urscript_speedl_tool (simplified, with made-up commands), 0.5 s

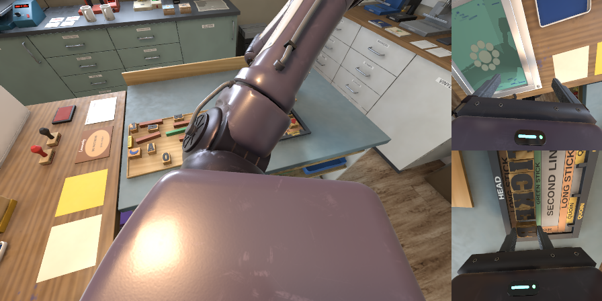R 119 518 565, 0 100 0, 28 0 -96, 41. L -459 387 -106, 0 100 0, 9 0 100, 110. Base. Head -85 53. Camera 1424, 0 80 60, 100 0 0

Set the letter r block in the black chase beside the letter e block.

right: speedl(in_tool([0.006, 0.000, 0.031, 0.00, 0.00, 0.00]), a=5)
right: rq_move(124)
left: speedl(in_tool([0.000, 0.000, 0.000, 0.00, 0.00, 0.00]), a=5)
left: rq_move(0)
set_base([0.000, 0.000, 0.000])
set_head([0.00, 0.00])
